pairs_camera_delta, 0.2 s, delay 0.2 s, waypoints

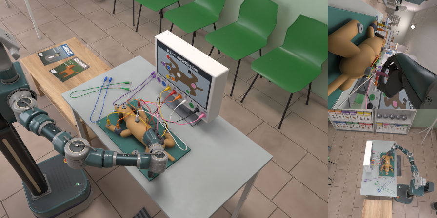R -26 122 1343, 45 -28 85, -84 -46 29, 2, tips 17 33 107, 19 56 108, 7 45 63, -10 43 56, -22 42 51. Base. Camera 1209, 0 -67 -74

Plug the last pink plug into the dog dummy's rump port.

position x=+0 y=+6 z=+6 rotation rx=+0.1 ry=+0.0 rz=+0.0 grip=-2 thumb thumb_x=+1 thumb_y=+7 thumb_z=-3 index index_x=+1 index_y=-8 index_z=-5 middle middle_x=+0 middle_y=+0 middle_z=+0 ring ring_x=+0 ring_y=+0 ring_z=+0 little little_x=+1 little_y=-1 little_z=+0 | base forward=+0 left=+0 turn_left=+0.0
